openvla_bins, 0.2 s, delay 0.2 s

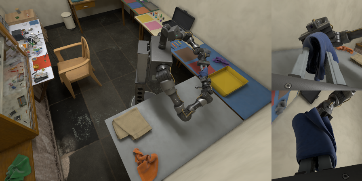R 675 -158 1279, 18 -82 54, -75 -47 -46, 7. L 685 -203 1309, -19 81 -56, -98 -16 10, 30. Base. Camera 2038, 1 -56 -83

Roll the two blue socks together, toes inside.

129 126 130 128 128 128 21 128 126 129 128 128 128 69 128 128 128
